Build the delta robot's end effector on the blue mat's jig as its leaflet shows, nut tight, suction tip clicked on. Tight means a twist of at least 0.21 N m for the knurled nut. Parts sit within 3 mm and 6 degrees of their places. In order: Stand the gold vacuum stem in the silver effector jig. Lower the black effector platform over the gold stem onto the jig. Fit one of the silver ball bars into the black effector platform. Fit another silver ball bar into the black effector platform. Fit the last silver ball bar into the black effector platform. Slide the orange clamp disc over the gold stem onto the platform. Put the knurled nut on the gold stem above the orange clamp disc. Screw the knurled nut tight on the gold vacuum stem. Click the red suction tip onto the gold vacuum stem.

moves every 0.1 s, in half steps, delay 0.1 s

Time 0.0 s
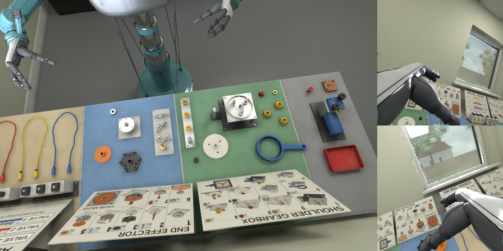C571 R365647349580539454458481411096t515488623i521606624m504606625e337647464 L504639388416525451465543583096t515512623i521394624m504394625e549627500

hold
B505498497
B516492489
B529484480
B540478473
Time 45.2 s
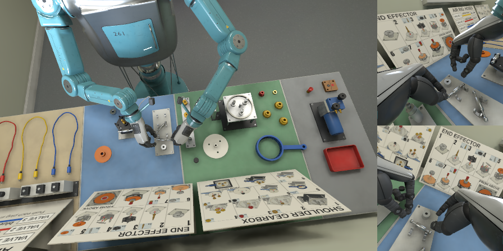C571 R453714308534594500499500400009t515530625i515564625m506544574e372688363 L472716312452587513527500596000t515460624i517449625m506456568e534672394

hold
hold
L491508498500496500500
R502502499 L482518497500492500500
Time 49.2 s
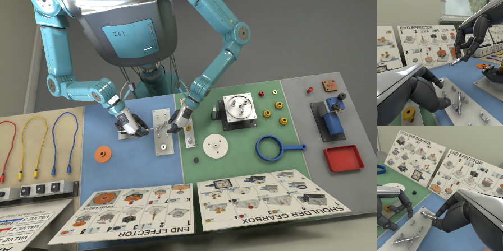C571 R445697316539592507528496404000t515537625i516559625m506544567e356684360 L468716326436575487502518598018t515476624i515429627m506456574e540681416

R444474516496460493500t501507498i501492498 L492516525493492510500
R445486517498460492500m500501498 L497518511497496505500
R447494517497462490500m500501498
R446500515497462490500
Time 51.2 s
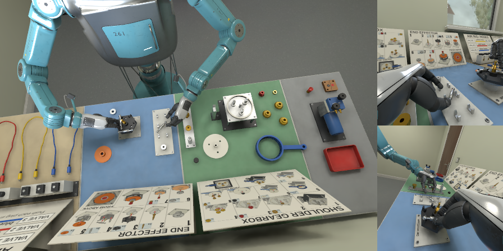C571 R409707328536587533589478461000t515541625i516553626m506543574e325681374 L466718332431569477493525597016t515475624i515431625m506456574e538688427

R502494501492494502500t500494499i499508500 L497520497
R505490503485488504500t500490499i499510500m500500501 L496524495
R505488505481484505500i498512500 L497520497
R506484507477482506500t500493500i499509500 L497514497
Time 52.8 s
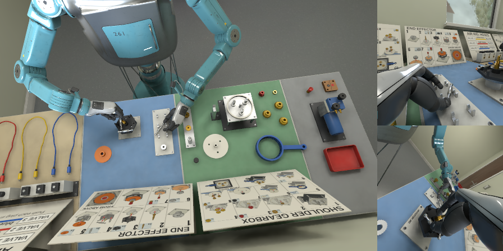C571 R412705331515598487598487516010t515529624i515564626m506544575e326678370 L462723329431569478493525597016t515475624i515431625m506456574e533691423

L504468507502496499500t501495500e510492506
R500500500500500500500 L500474508508488498500t501495500i500505500e491510513
L497484511513480494500t500496500i500505500e470530519
L495492512519474493500t500496500i500505500
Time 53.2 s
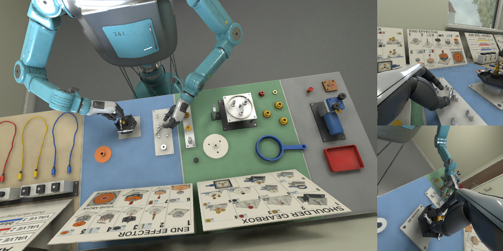C571 R413705331515598485598488518010t515529624i515564626m506544575e326678370 L463718330432570477490523597010t515471624i515436625m506456574e534691425

L495494512521470492500t500496500i501505500
L495496512521470492500t500496500i501505500
L497496511520470490500t500496500i501505500
L497496511518472491500t500496500i500505500
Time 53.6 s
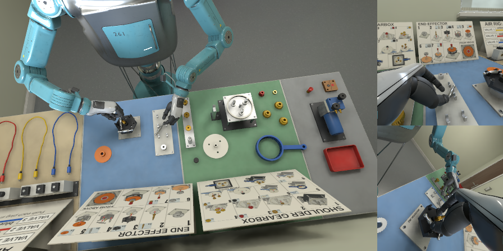C571 R413705331515598485598488518010t515529624i515564626m506544575e326678370 L462717333441576474471510595002t515466624i516442626m506456574e525698427

L496496509515476494500t500496500i500506500
L496498507511482495500t500496500
L497498505509488495500t500496500
Lt500496500
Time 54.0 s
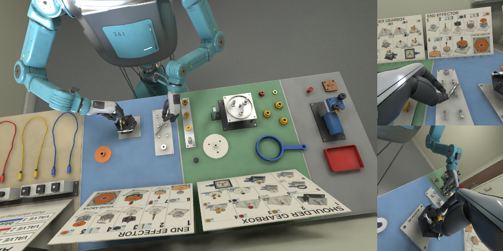C571 R413705331515598485598488518010t515529624i515564626m506544575e326678370 L462716335449582473455502589000t515462624i516447626m506456574e517702425

Lt500498499i501504499
Lt500494498i501508498m500500498
Lt500496498i501506498m500500497
Lm500500497
Lm500500497
Lm500500497
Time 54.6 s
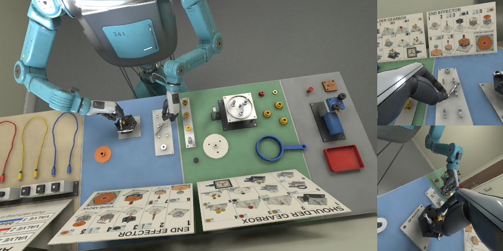C571 R413705331515598485598488518010t515529624i515564626m506544575e326678370 L462716335451583474453500588000t515460624i517449625m506456572e515703424

R499508502 L501500498499502504500m500500497
R499520502 L501502496495508512500
R499528502 L503504495494512516500i501504499
R498528501 L505502495493512519500t501497499
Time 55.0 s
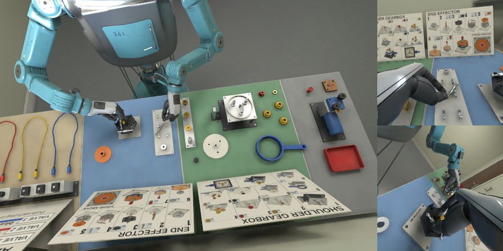C571 R412708331515598485598488518010t515529624i515564626m506544575e326678371 L462716334446580474456500590000t515460624i517449625m506456568e517702425

R498520501t500505500i500495500 L505502495493512519500
R500510500 L503502495493512521500t500497499
R502504499t500505500i500494500 L502502493493512519500
Rt500504500i500499500 L502502493493512519500i500503499
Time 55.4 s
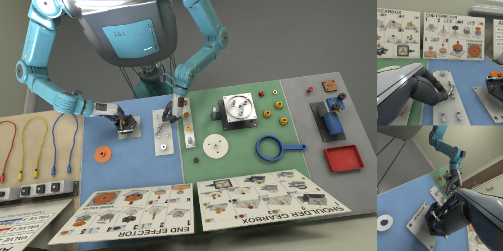C571 R412711332515598485598488518004t515533624i515561626m506544575e326680372 L462716333433570476465499594000t515461624i517450625m506456568e522700429

R502500499t500504500 L502502493491514519500
Rt500504500 L503502495491514519500
Rt500501500i501495499 L503502495494510516500
Rt500504498i501491497m500500498
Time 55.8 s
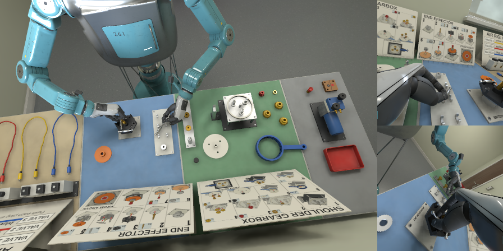C571 R413711331515598485598488518001t515536625i515561626m506544575e326680372 L462716332422560479474500597000t515461624i517449625m506456568e527697429

Rt501506497i502489497m500500497
Rt501508497i502492497m500500497
R500494500i501492498m500500497 Lt500497499i501502499
R501484502m500500497
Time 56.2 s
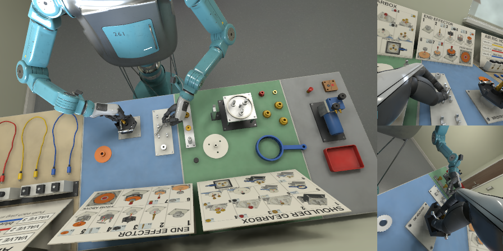C571 R413711331515598485598488518000t515535624i516557625m507544572e326680372 L462716332421558479475500597000t515461624i517450625m506456568e529696429

R500476500m500500497
R500474500 Li500499500
R500478500m500500497 Li500499500m500500501
Lt500496499
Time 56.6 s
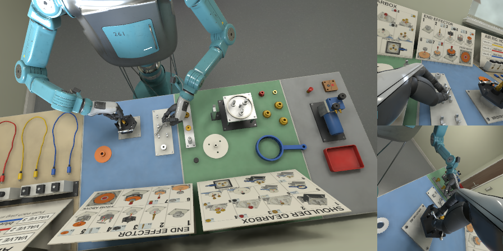C571 R413707332515598485598488518001t515535624i516557626m507544569e326679371 L462716332421558479475500597000t515462624i518451625m506456568e529696429

Lm500500502
Rt501509498m500500497 Lt500497499m500500501
hold
hold
Rm500501498
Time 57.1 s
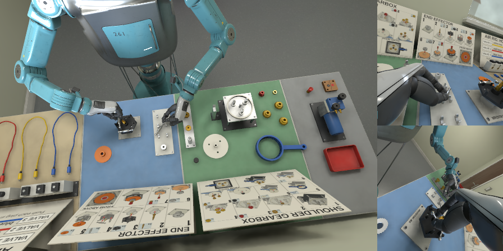C571 R413706332515598485598488518001t515535624i516557626m507544565e326678370 L462716332421558479475500597000t515462624i518451625m506456570e529696429

hold
hold
Lt500496498
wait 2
R500500500498506499500 Lm500500499
R499502502496512499500
R497504505491520498500
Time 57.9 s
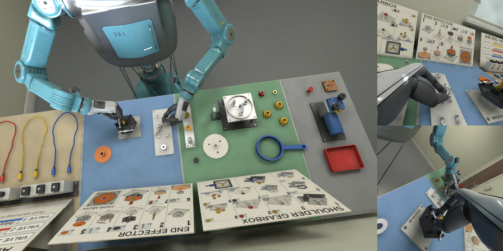C571 R413706332515598485598487517001t515535624i516557626m507545563e326678371 L462716332421558479475500597000t515462624i518451625m506456570e529696429

R500504506491526496500 Lm500500499
R500504506489528497500
R499504504488530495500
R500504506488530495500
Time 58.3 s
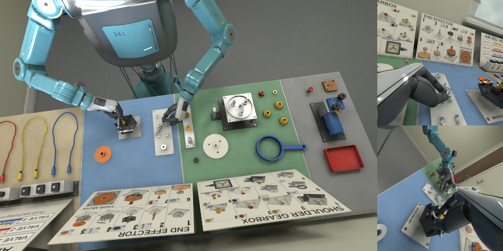C571 R412707332513596476599487501001t515535624i516557626m507545563e322680375 L462716332421558479475500597000t515462624i518451625m506456569e529696429

R498504507488530495500 Lt500497499
R500504506489530497500
R500504506489530497500
R500504506489528497500
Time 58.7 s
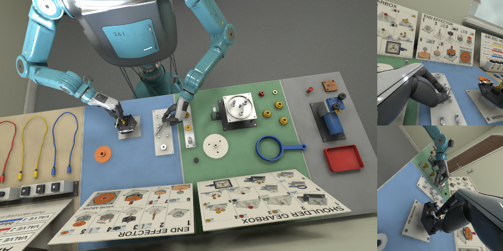C571 R412707333510593466597483480001t515535624i516557626m507545563e321684382 L462716332421558479475500597000t515463624i518451625m506456568e529696429

R499504504491526496500 Li500498500
R501502502493520496500
R501500502493514498500
hold
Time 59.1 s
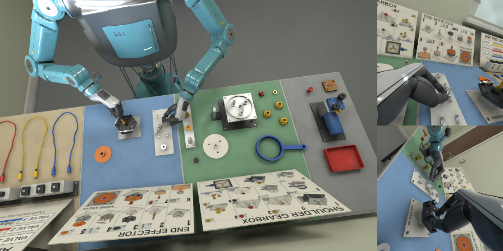C571 R412708334506591458591478464001t515535624i516557626m507545563e324690388 L462716332421558479475500597000t515463624i518451625m506456568e529696429

Li500498500
hold
Li500498500
Li500498500
R498506501 Li500498500
R496516499501496502500 Li500498500
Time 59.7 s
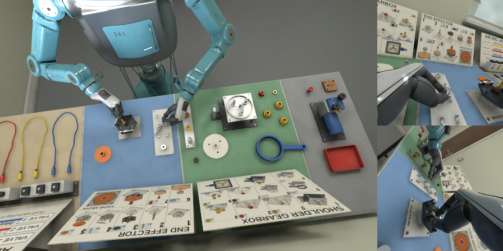C571 R412708334504590456590477462001t515535624i516557626m507545563e324691390 L462716332421558479475500597000t515463624i518451625m506456568e529696429

R496522499502494501500 Li500498500
R498522501 Li500498500
R501516502 Li500498500
R501508502 Li500498500
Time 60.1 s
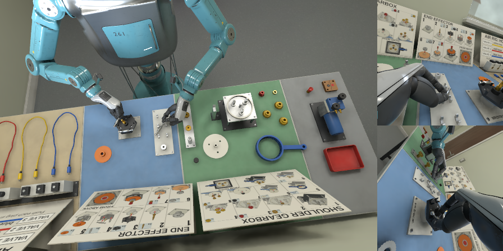C571 R411712334505590457591478464001t515535624i516557626m507545563e323690391 L462716332421558479475500597000t515463624i518451625m506456568e529696429

Li500498500
Li500498500
Li500498500
R500502500 Li500498500
R500496500 Li500498500
R500492500 Li500498500
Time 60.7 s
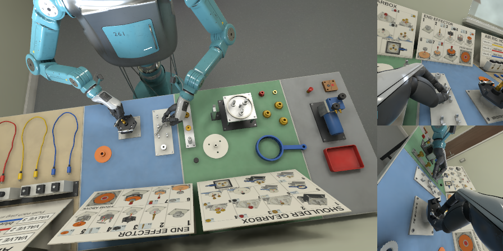C571 R411712334505590457591478464001t515536624i516558626m507545563e323690391 L462716332421558479475500597000t515463624i518451625m506456568e529696429

R499492498507498496500t501507498i501494498 Li500498500
R499494498514498492500t501504499i500496499m500499501 Li500498500
R499496496516498491500m500499502 Li500498500
R499500496517498493500m500499503 Li500498500
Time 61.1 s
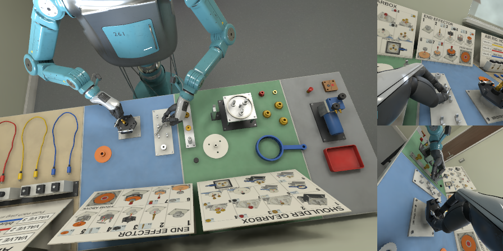C571 R411711334509593464590477464001t515535624i516558626m507545564e322689389 L462716332421558479475500597000t515463624i518451625m506456568e529696429

R499504498511498495500m500500503 Li500498500
R500510500 Li500498500
Li500498500
Li500498500
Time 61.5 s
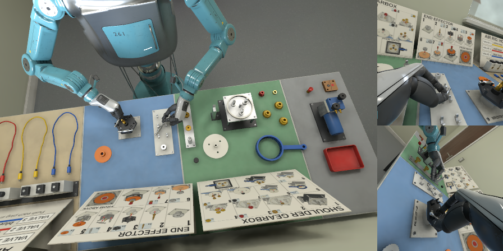C571 R411712334512595470590477463001t515535624i516558626m507544567e321687388 L462716332421558479475500597000t515463624i518451625m506456568e529696429

R500502500 Li500498500
Li500498500
hold
R500498500
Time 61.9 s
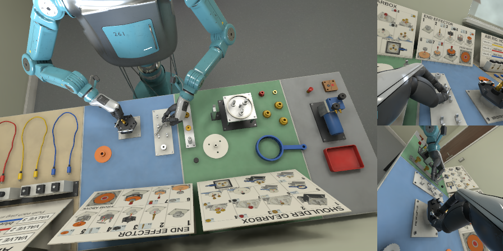C571 R411713334512595470590477463001t515535624i516558626m507544567e321688388 L462716332421558479475500597000t515463624i518451625m506456568e529696429

R500494500
R500492500502500499500
R499494498508500498500
R498498499512498497500
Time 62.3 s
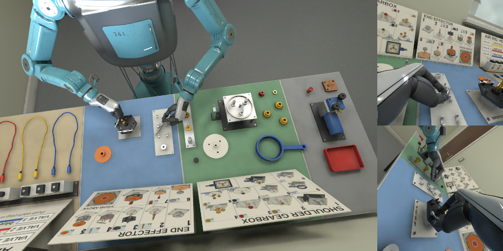C571 R411712334512595471590477463001t515535624i516558626m507544567e321687388 L462716332421558479475500597000t515463624i518451625m506456568e529696429

R498500499511498495500
R499502498509498495500
R500506500
R500508500
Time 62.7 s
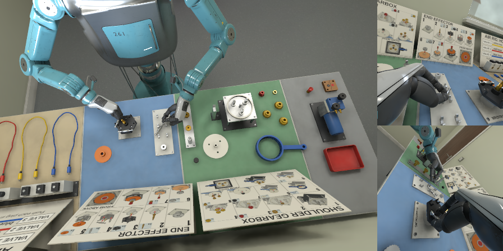C571 R411712334515596478590477463001t515535624i516558626m507544567e321686386 L462716332421558479475500597000t515463624i518451625m506456568e529696429

hold
hold
hold
R500498500
R500492500
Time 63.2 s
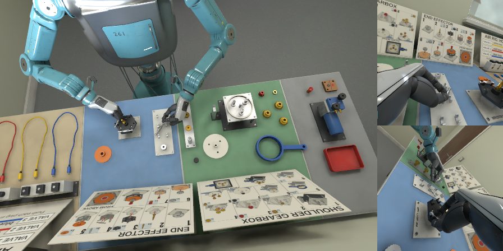C571 R411713334515596478590477463001t515535624i516558626m507544567e320686386 L462716332421558479475500597000t515463624i518451625m506456568e529696429

R499492498506500498500
R499496498509500495500
R498498499513498494500
R499500498513498494500
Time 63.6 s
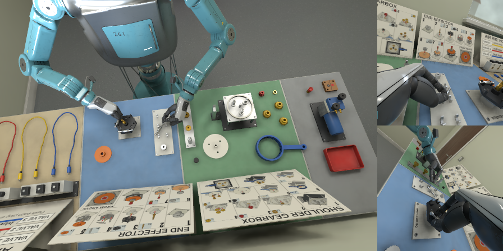C571 R411712334517597483590477462001t515535624i516558626m507544567e320685385 L462716332421558479475500597000t515463624i518451625m506456568e529696429

R499504498
R500508500
R500508500
hold
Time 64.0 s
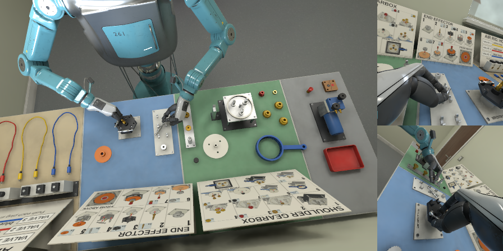C571 R411713333519597487589477461001t515535624i516558626m507544567e320685385 L462716332421558479475500597000t515463624i518451625m506456568e529696429

hold
R500504500500502500500t500503499i500497499m500500501
Rt500501500i500499500
R500502500502502499500t500499500i500501500m500500499
R500500500t500498500i500501500m500500499
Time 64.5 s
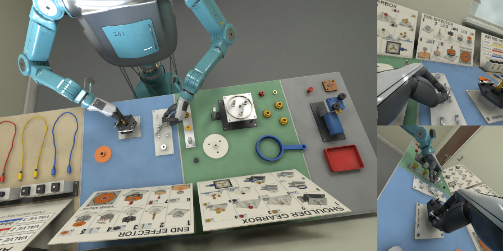C571 R411713334519597487589477461001t515535624i516559626m507544568e320685385 L462716332421558479475500597000t515463624i518451625m506456568e529696429

R498486501t501497500i500502500
R498464501t501500500i500499500
R502438499t500497500i499502500
R510420497501502502500t500496500i500505499m500500502
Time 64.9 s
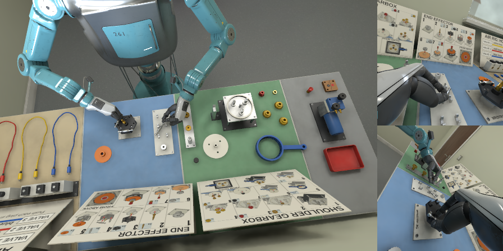C571 R411709334519597488589478460004t516533624i516560626m507544567e320684384 L462716332421558479475500597000t515463624i518451625m506456568e529696429

R533416491503504503500m500499505
R558422484504504507500i500503499
R583450477507506510500t500499500m499499504
R598478473509508510500m499500502
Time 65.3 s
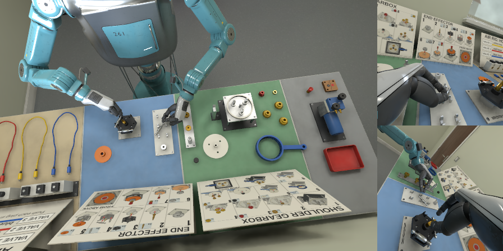C571 R417693332516598489588481458009t515529624i516565625m507544571e328682372 L462716332421558479475500597000t515463624i518451625m506456568e529696429

R608494470509508510500m500500502 Li500498500
R608500470508508512500m500500502
R608506470508508512500
R602518470507508510500
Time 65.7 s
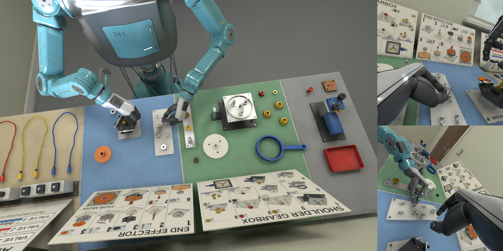C571 R438690326507600495587491452009t515529624i515565625m506543573e353680357 L462716332421558479475500597000t515463624i518451625m506456568e529696429

R580548476506506507500
R555578483504504505500
R531590491
R515584496500502500500 L500500500
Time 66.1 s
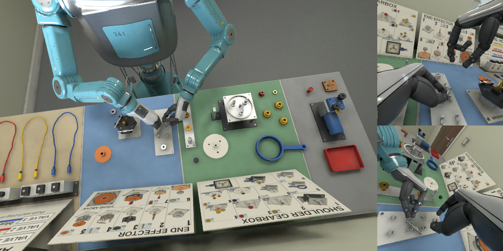C571 R455699321500600500585500448009t515529624i515565625m506543574e371679355 L462716332421558479475500597000t515463624i519451625m506456568e529696429

R506568498
R501546498
R500522500
R498508501
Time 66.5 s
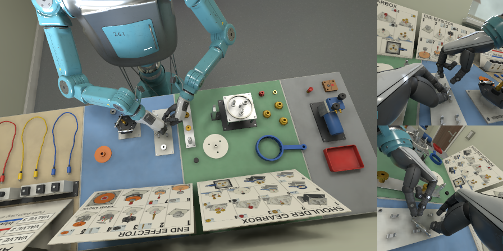C571 R457713321500600500585500447009t515529624i515565625m506543574e372683359 L462716332421558479475500597000t515463624i519451625m506456568e529696429

hold
hold
hold
L498502501501496498500
L496504501503492495500
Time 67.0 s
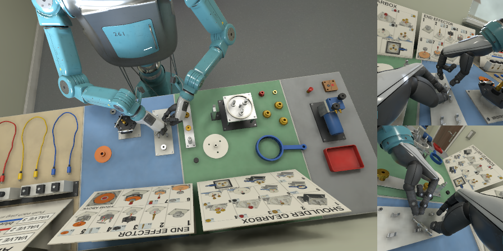C571 R457714321500600500585500447009t515529624i515565625m506543574e372684359 L462716332421558479475500597000t515463624i519451625m506456568e529696429

L494506502504486491500
L492508502505480488500
L490510503506476486500
L490512501506474484500
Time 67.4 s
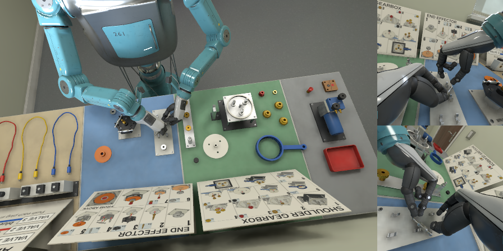C571 R457714321500600500585500447009t515529624i515565625m506543574e371684359 L461717332427563474466499594000t515463624i519451625m506456568e522700431

L490510501506476486500
R498502501 L492508502505480488500
R491512505 L494504502504486491500e471510500
R482524511500498500500 L496506501502490493500
